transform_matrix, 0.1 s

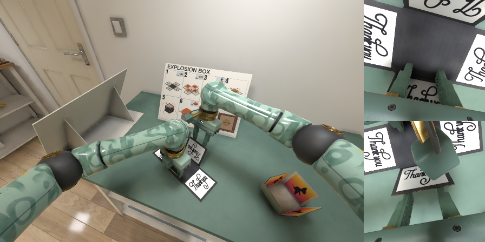R 556 -76 878, -13 15 -98, 70 71 1, 40. L 464 22 814, -1 1 -100, -72 -69 0, 41. Base. Camera 170 0 1327, 75 -1 -66, -1 -100 0
right matrix: -0.697 0.705 -0.130 0.556 0.689 0.709 0.149 -0.076 0.198 0.014 -0.980 0.878; gripper: 0.040
left matrix: 0.694 -0.720 -0.006 0.464 -0.720 -0.694 0.007 0.022 -0.009 0.000 -1.000 0.814; gripper: 0.041
base: 0.000 0.000 0.000

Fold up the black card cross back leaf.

right matrix: -0.671 0.724 -0.160 0.539 0.701 0.690 0.179 -0.057 0.240 0.008 -0.971 0.869
left matrix: 0.696 -0.718 -0.008 0.465 -0.718 -0.696 0.006 0.021 -0.010 0.001 -1.000 0.804
